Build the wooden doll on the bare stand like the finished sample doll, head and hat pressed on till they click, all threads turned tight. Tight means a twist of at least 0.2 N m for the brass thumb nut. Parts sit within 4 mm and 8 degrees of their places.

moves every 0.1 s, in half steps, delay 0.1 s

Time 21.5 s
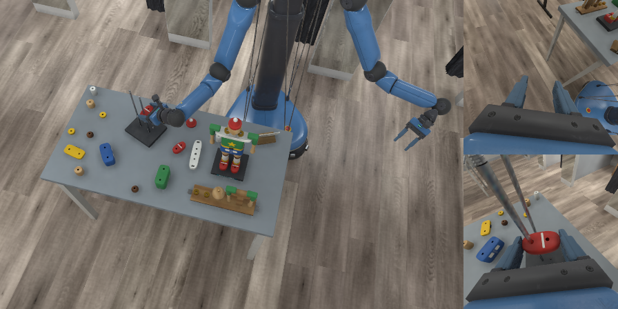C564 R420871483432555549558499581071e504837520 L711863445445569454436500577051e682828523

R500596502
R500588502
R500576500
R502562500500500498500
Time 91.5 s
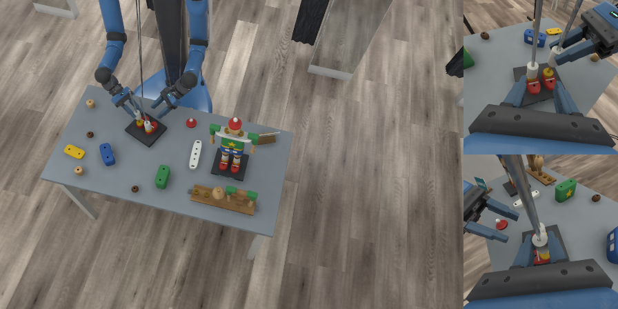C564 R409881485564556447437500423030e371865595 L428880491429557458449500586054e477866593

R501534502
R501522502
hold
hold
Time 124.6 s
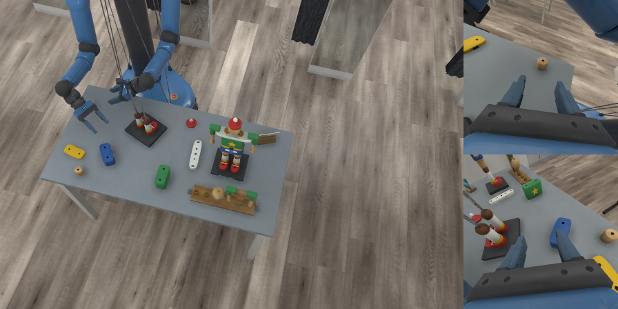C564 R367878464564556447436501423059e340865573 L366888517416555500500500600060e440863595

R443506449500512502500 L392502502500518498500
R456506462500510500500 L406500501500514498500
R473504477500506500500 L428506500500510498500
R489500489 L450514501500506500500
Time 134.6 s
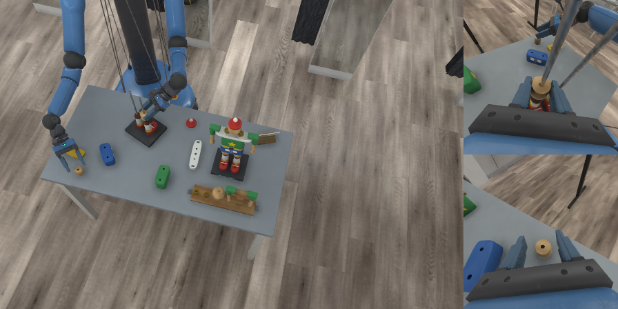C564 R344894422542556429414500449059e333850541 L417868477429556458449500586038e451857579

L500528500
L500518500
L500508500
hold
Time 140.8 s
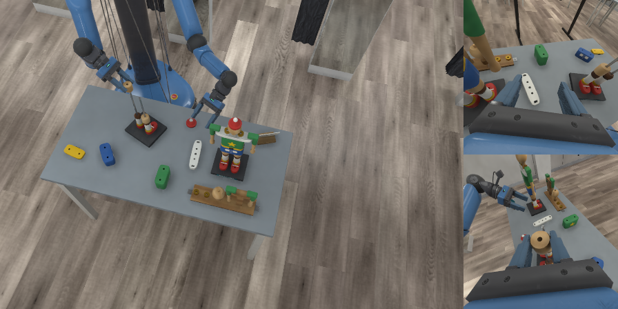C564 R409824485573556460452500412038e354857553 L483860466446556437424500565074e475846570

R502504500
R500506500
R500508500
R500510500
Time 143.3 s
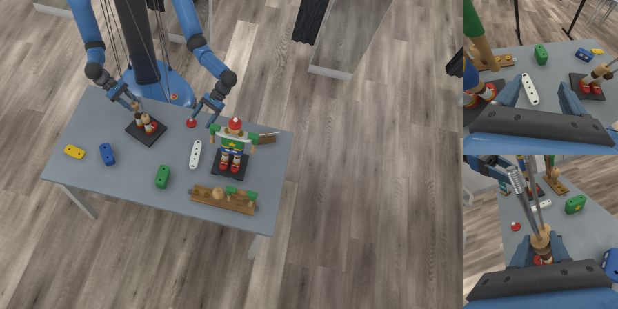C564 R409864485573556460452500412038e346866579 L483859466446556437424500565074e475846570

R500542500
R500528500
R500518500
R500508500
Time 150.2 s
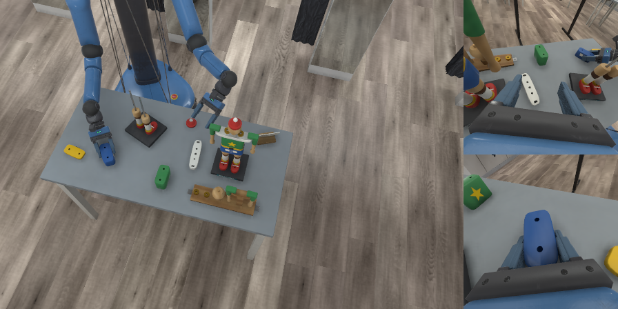C564 R373905445531556423407500463056e345863569 L483860466446556437424500565074e475846570

R508444506498498500500
R517426515498494500500
R527408523500490500500
R537394528500486500500
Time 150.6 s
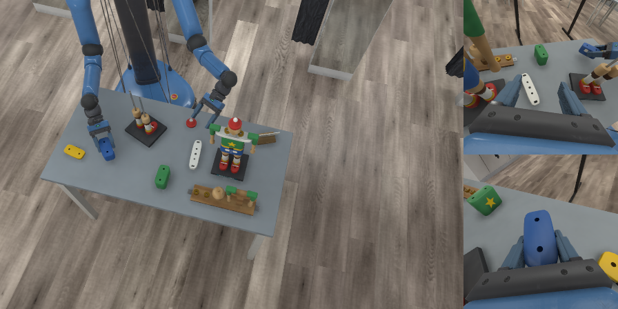C564 R376889448534556424409500459056e345864571 L483860466446556437424500565074e475846570

R544388532500484500500
R546386536498484500500
R548384537498482498500
R548382537498482498500
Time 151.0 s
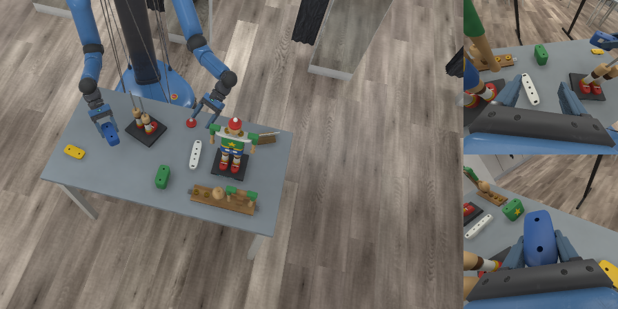C564 R386865455543556429414500449056e347864570 L483860466446556437424500565074e475846570

R548382537498482498500
R548382537498480498500
R548382539498478498500
R550386541498478498500
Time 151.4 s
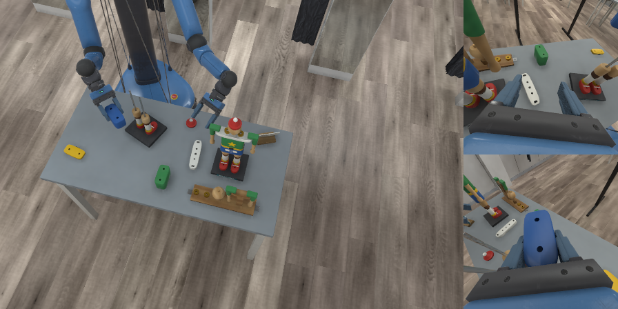C564 R396839464553554435423500437056e350860560 L483860466446556437424500565074e475846570

R552400545498476498500
R553416551498474498500
R553440555500476500500
R551464555502478502500
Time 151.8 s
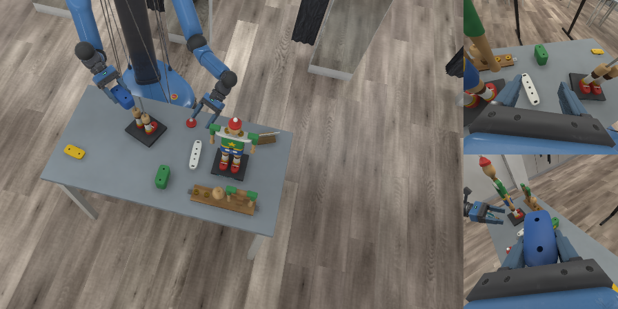C564 R407822475564554445435500424056e356856551 L483860466446556437424500565074e475846570

R542490544502484502500
R528510532502488502500
R515522519502494502500
R504526506
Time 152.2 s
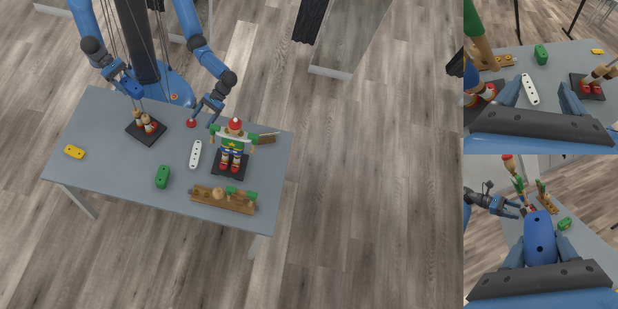C564 R414823482567556452442500419056e358856552 L483860466446556437424500565074e475846570

R500516500
R500506500
hold
hold
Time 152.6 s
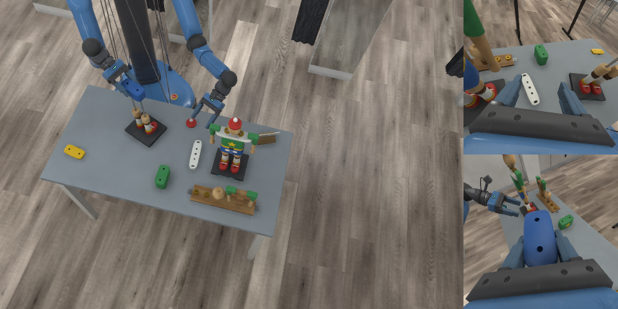C564 R414825482567556452442500419056e357857554 L483860466446556437424500565074e475846570

hold
hold
R498496502
hold
hold
R500498500
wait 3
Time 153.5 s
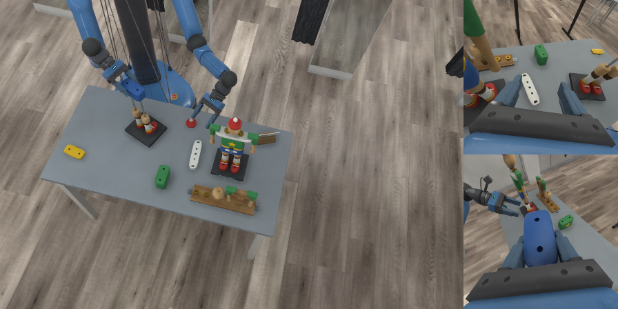C564 R414825482567556451442500419056e357857554 L483860466446556437424500565074e475846570

hold
R498502502500498498500
R498506502
R498508500500500500500
R500508500
R500508502
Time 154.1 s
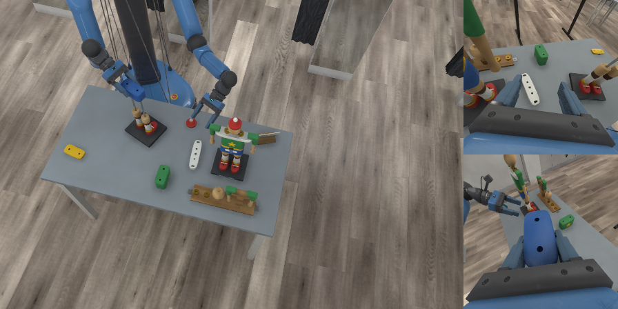C564 R413826482568556452442500418056e357857555 L483860466446556437424500565074e475846570

R500508502
R500508500
R500510500
R500510502
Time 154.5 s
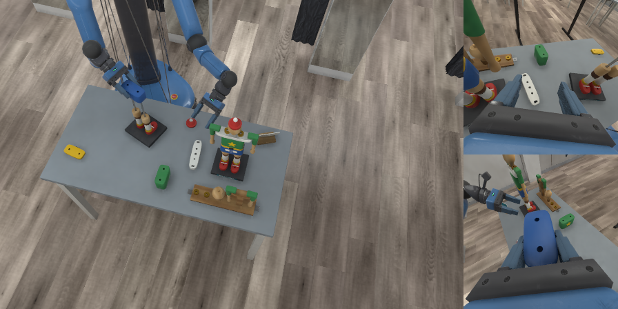C564 R414829482568556452442500418056e356859557 L483860466446556437424500565074e475846570

R500508502
R500506500
hold
hold
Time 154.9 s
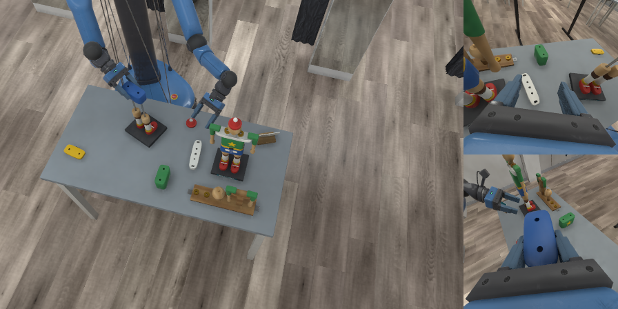C564 R414831482568556452442500418056e355859558 L483860466446556437424500565074e475846570

hold
R500514502
R500532502
R500546500
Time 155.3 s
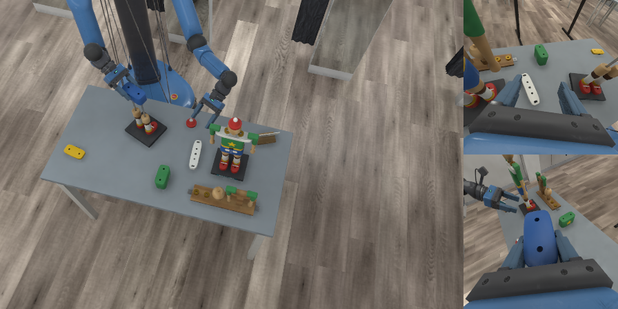C564 R414834482568556452442500418056e355860561 L483860466446556437424500565074e475846570

R498558500
R498570502
R500578500
R502576500
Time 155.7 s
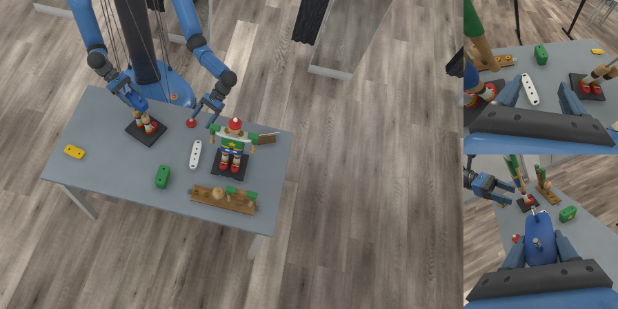C564 R413849482568556452442500418055e351864571 L483859466446556437424500565074e475846570

R502568500
R502556500
R502544500
R502530500
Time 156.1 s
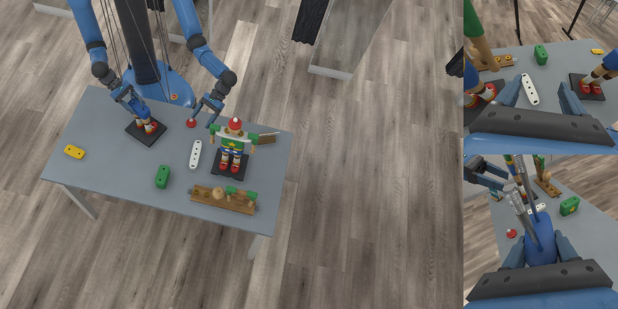C564 R413862482568556452442500418055e348865577 L482859466446556437424500565074e475846570

R500518500
hold
hold
hold
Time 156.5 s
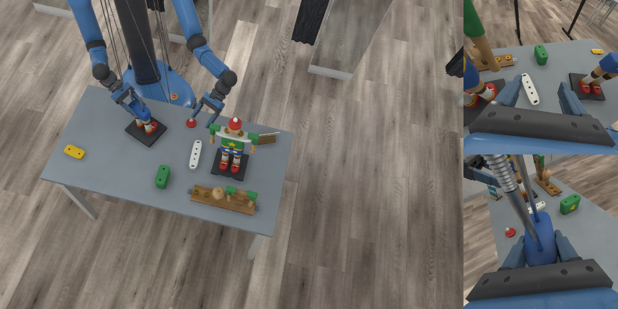C564 R413864482568555452442500418055e348865578 L483859466446556437424500565074e475846570

R500500498500500500500
hold
hold
hold
R500500500
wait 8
R500500500500500500510
R500500500500500500509
hold
hold
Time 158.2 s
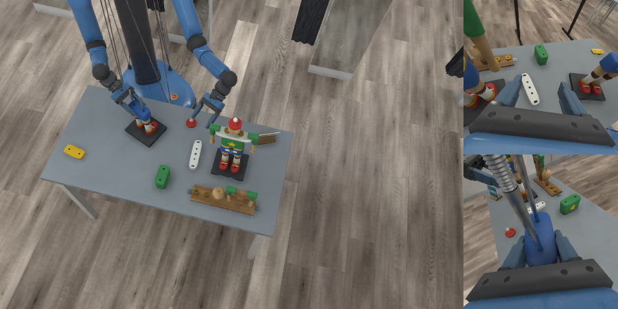C564 R413864482568555452442500419055e348865578 L483860466446556437424500565074e475846570

hold
hold
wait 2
R496496504
R487494509502500502500
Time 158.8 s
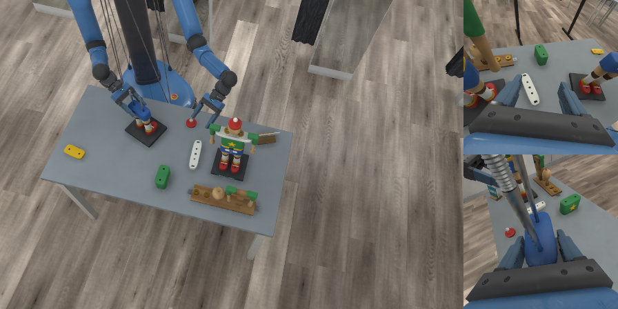C564 R413864482568555452442500418064e348865578 L483860466446556437424500565074e475846570

R475488517
R465476524500500500500
R458472530500498500508
R454478530500496502500
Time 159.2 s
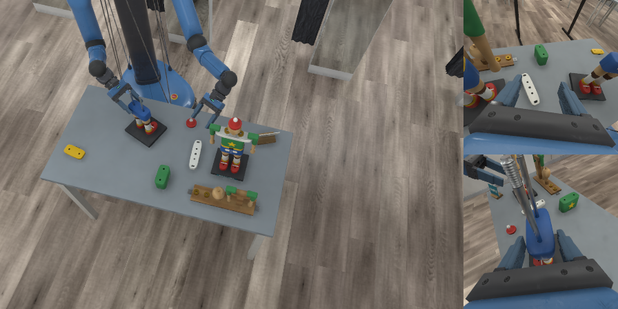C564 R407860486568556452442500418064e346866582 L483860466446556437424500565074e475846570

R449492521502492502500
R441510509504490504500
R434526491504490506500
R425538472504492506500
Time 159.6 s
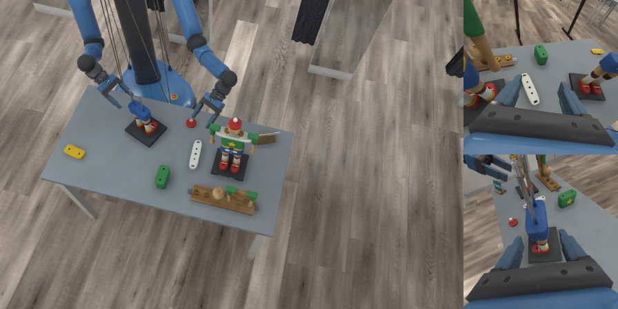C564 R395860490569558457447500415072e344866583 L483860466446556437424500565074e475846570

R416546454504494504500
R411550441502496504500
R411552437502496506500
R411550435504496506500
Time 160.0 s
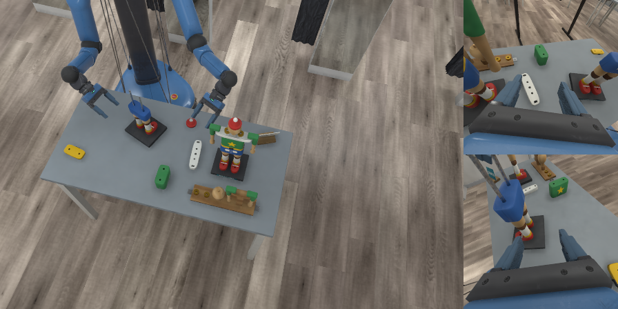C564 R377870479569561462451500413072e341865574 L483860466446556437424500565074e475846570

R411548433504496506500
R411546433502496506500
R409546433502496506500
R407544435502496506500
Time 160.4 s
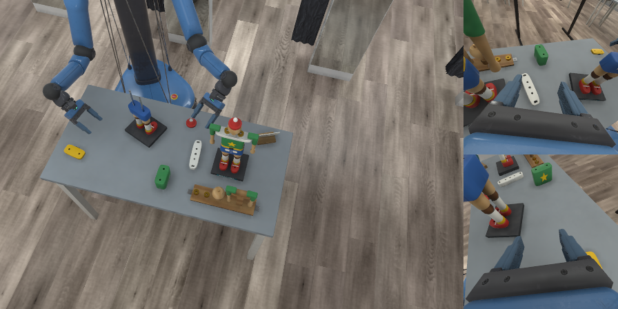C564 R360879466568564465454500411072e336861563 L483860466446556437424500565074e475846570

R409540441502496506500
R419536450504496506500
R434534458502498506500
R452536469502498506500
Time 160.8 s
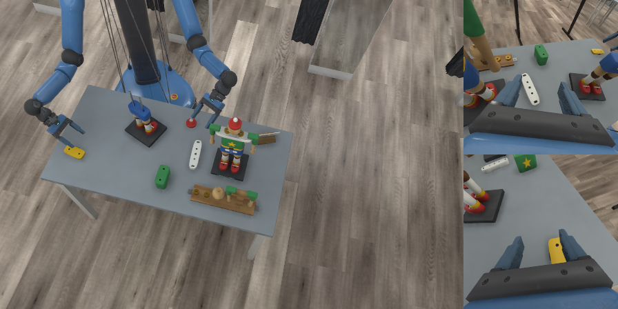C564 R338889452567568470458501409072e325851544 L483860466446556437424500565074e475846570

R469536482
R486532493
R496524498
R500512500
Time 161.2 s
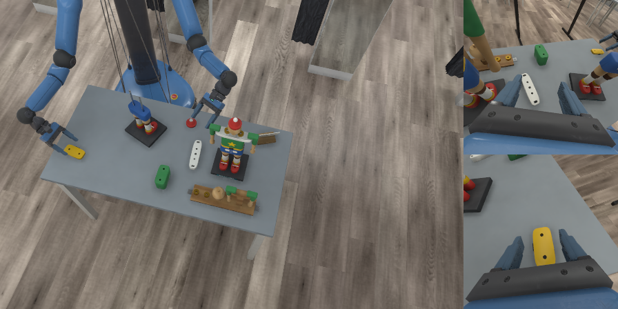C564 R332897449566569471459501409072e322847540 L483860466446556437424500565074e475846570

hold
hold
hold
hold
R500514502500500502500
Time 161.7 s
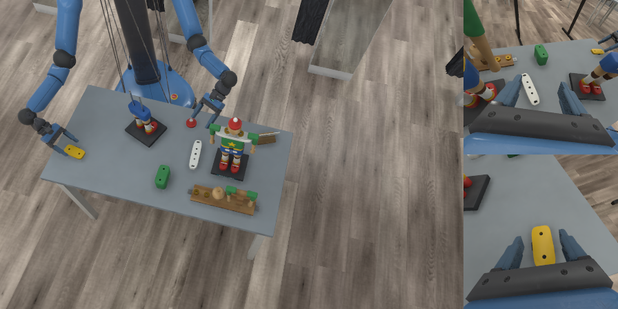C564 R332898449566569470459500409072e322848540 L483860466446556437424500565074e475846570

R500528502
R500532502
R500528500
R500522500
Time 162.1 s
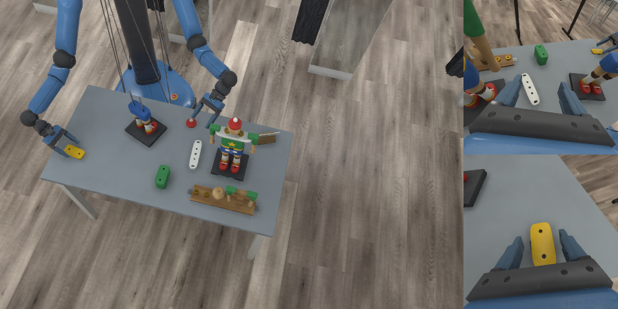C564 R333903449565570471459500409072e322847540 L483860466446556437424500565074e475846570

R500514500
R500506500
hold
hold
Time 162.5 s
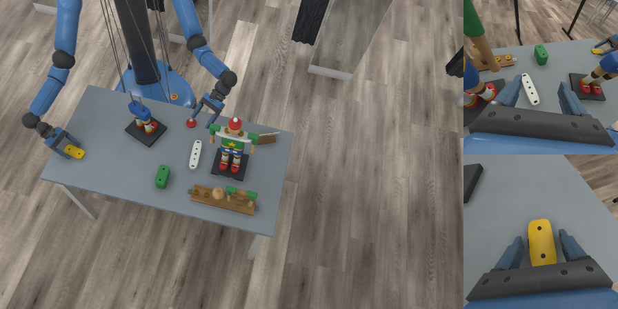C564 R333906449565570470459500409072e322846539 L483860466446556437424500565074e475846570

R500500500500500500460
R500500500500500500460
R500498500500500500460
R500498502500500500460
R500500502500500500460
R498500500500500500490
